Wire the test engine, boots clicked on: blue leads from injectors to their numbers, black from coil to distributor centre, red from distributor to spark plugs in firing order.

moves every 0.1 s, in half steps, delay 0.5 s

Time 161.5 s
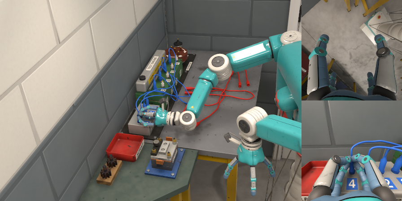C534 R465740593405497530519572567006t500494620i507500622m500514622r486500622e558708626 L557720471500600500504500600126t500573623i573500623m500427623r427500623e604654418

R506492498t500481502i517500501m500510500r490500500
R516488495t500479503i520500502m500513501r487500501
R530488493t500485503i517500504m500514502r486500502
R552484496497500500500t500494501m500507501r493500501
R572478503493500498500m500502501r498500501
R580480529484500495500i501500500m500499500r501500500
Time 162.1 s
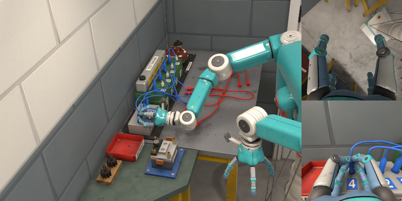C534 R465739593405497530519572566010t500492619i508500620m500515622r485500622e558708626 L557720471500600500504500600126t500573623i573500623m500427623r427500623e604654418

R579484558475500494500t500501500
R576490573470502493500
R571494577466502491500
R565496576463504491500
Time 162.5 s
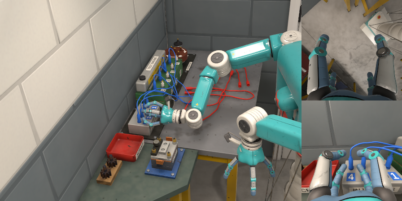C534 R474736591405498530519573565040t500473623i526500623m500527623r473500623e557706630 L557720471500600501504499600126t500573623i573500623m500427623r427500623e604654418

R562496576460506490500
R558496574459508489500e550488585
R557496572457508490500e555482582
R556496570456510488500
